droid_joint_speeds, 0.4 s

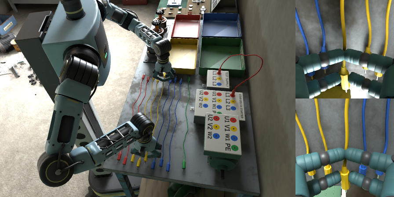R joints -41 51 -1 136 36 -83 50, 235 -293 21, 0 0 -100, 96 -27 -1, 0, tips 19 -6 109, 19 7 109, -19 12 108, -19 -12 108. L joints 29 42 -62 113 45 -90 45, 359 146 21, 0 0 -100, -96 26 0, 0, tips 19 5 110, 19 -7 110, -19 -12 108, -19 12 109. Torso joints 783. Base. Camera 284 -753 894, -2 66 -75, 99 -7 -9

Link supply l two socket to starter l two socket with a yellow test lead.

[-0.10, -0.07, 0.34, 0.15, 0.20, 0.06, 0.03, 1.00, 0.000, 0.010, -0.010, 0.000, -0.013, -0.014, 0.000, -0.011, -0.010, 0.000, 0.014, -0.014, -0.03, 0.11, 0.22, 0.21, 0.12, 0.13, 0.17, 1.00, 0.000, 0.000, 0.000, 0.000, 0.000, 0.000, 0.000, 0.000, 0.000, 0.000, 0.000, 0.000, 0.000, 0.000, 0.000, 0.000]
